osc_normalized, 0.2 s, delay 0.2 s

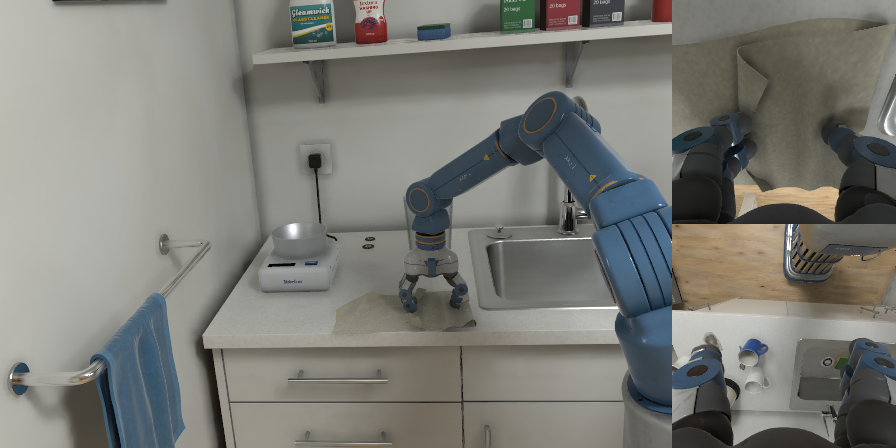R 357 -221 1279, 0 0 -100, 0 100 0, 115, tips 0 -72 116, 15 70 117, -15 70 117. L 518 446 933, 0 2 -100, 5 -100 -2, 63, tips 0 47 116, 15 -38 117, -15 -39 117. Camera -790 423 1514, 94 15 -30, 13 -99 -8

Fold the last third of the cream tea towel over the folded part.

[0.000, 0.000, 0.000, 0.000, 0.000, 0.000, -1.00, 0.000, 0.000, 0.000, 0.000, 0.000, 0.000, 0.000, 0.000, 0.000, -0.001, 0.025, 0.000, 0.000, 0.000, 0.000, -0.25, 0.000, 0.000, 0.000, 0.000, -0.009, 0.000, 0.000, -0.009, 0.000]
